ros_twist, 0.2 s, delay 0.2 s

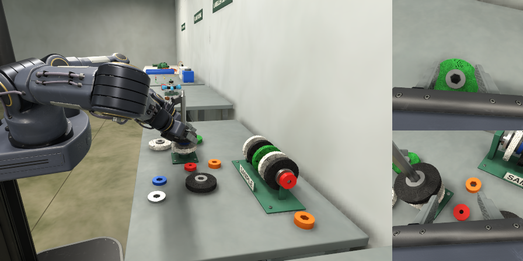R 518 -108 139, 70 34 -63, 44 -90 0, 70. L 634 174 81, 78 -3 -62, -3 -100 1, 62. Base. Camera 247 -937 467, 33 89 -32, 94 -35 0

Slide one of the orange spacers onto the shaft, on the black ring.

right_twist: {linear: {x: 0.191, y: 0.037, z: -0.118}, angular: {x: 0.01, y: 0.02, z: -0.09}}
right_gripper: {position: 0.070}
left_twist: {linear: {x: 0.000, y: 0.000, z: 0.000}, angular: {x: 0.00, y: 0.00, z: 0.00}}
left_gripper: {position: 0.062}
cmd_vel: {linear: {x: 0.000, y: 0.000}, angular: {z: 0.00}}
